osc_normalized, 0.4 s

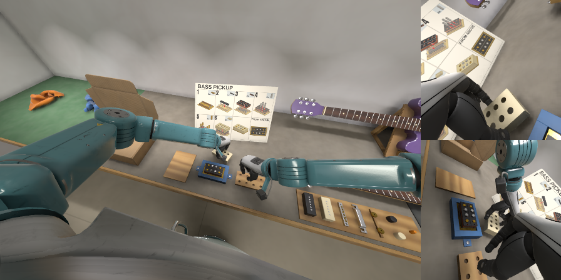R 395 -48 933, 0 0 -100, 70 71 0, 7, tips 15 31 124, 15 63 125, 7 43 74. L 522 73 864, 0 0 -100, -92 38 1, 30, tips 15 -15 124, 14 -76 125, 6 -44 67. Base. Head 16 50. Camera 113 21 1455, 61 18 -77, 27 -96 0

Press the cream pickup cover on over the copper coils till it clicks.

[0.000, 0.000, 0.000, 0.000, 0.000, 0.000, 0.86, 0.000, 0.000, 0.000, 0.000, 0.000, 0.000, 0.000, 0.000, 0.000, -0.173, 0.033, 0.328, 0.001, 0.030, 0.181, 0.69, 0.000, 0.000, 0.000, 0.000, 0.000, 0.000, 0.000, 0.000, -0.015, 0.000, 0.000, 0.000, 0.000, 0.000]
